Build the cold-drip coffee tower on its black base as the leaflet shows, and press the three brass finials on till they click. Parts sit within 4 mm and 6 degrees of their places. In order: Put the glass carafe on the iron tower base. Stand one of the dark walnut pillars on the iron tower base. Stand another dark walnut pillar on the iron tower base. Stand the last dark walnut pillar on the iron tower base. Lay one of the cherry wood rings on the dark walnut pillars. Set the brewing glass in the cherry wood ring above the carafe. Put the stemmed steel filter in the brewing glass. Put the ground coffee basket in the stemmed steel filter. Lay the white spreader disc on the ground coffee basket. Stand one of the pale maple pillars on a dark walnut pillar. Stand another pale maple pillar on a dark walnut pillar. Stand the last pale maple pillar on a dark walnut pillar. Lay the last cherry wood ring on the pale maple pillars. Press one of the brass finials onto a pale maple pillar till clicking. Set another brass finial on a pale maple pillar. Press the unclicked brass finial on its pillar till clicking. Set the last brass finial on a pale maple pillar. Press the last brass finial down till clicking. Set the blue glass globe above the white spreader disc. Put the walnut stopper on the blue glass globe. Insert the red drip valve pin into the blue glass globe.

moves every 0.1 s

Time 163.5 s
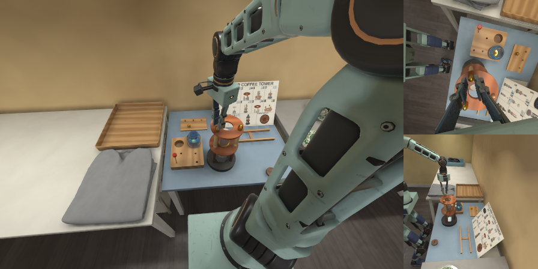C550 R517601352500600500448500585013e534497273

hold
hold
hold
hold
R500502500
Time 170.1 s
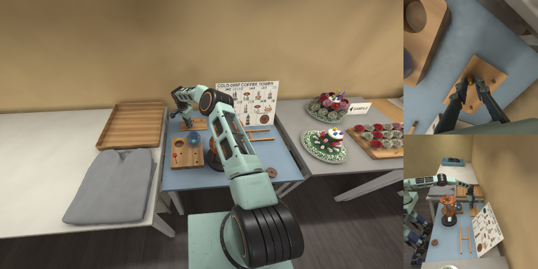C550 R478679424511598514422500562021e512574346

hold
hold
R500499500
R500492500
R500481500
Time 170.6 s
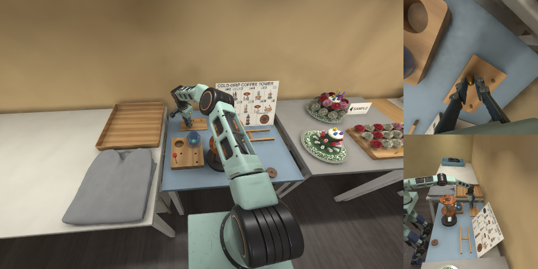C550 R478677424511598514422500562020e512573346

R500467500
R500458499499501500500e506477496
R501451499499503500500e506475495
R504448497500505500500e507471494
R509449491500506500500
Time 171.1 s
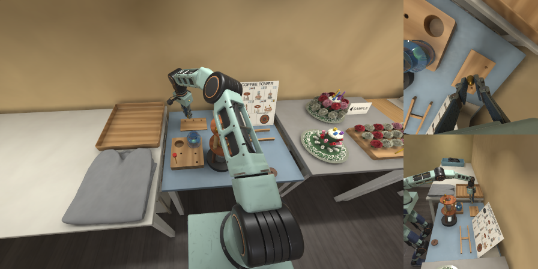C550 R479652423512598514425499566020e516559343

R515452485499506500500
R521456480499505500500
R525460475499505500500
R528463472499506500500
R529467470499506500500
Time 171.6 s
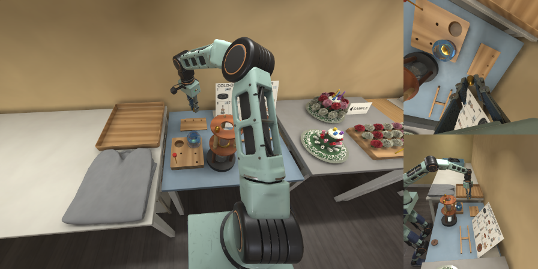C550 R491630410513598513432499574020e526535333

R531469470499506499500e524464473
R531470469499506499500
R532470469499505500500
R532470469499505500500
R532470468499506500500
